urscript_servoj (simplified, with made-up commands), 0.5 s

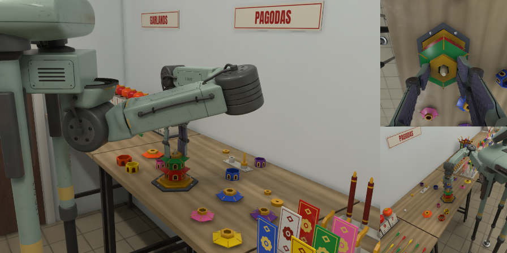R joints 18 105 -81 135 -73 86 -2, 431 259 115, 0 0 -100, 87 49 0, 44. Torso joints 619. Base. Camera 402 -844 507, 7 96 -27, 100 -7 1
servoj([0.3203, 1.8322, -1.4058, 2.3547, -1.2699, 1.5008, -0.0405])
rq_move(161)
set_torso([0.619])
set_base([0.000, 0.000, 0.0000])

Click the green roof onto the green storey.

servoj([0.3174, 1.8156, -1.4496, 2.3631, -1.3138, 1.4797, -0.0455])
rq_move(181)
set_torso([0.617])
